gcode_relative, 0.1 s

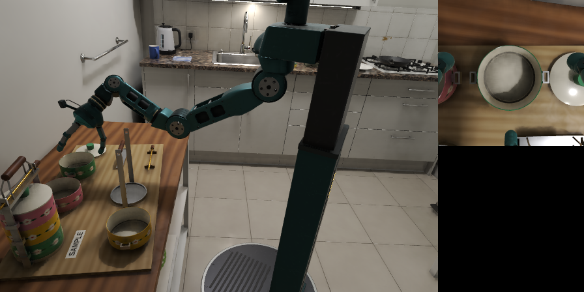R 668 281 139, 39 24 -89, 13 -97 -20, 142, tips 0 -80 152, 68 40 152, -68 40 152. Base. Camera -197 875 652, 40 -79 -48, -88 -47 5

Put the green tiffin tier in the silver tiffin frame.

G91 G1 X4.1 Y2.9 Z-12.7 A-1.1 B2.3 C0.2 S142.4
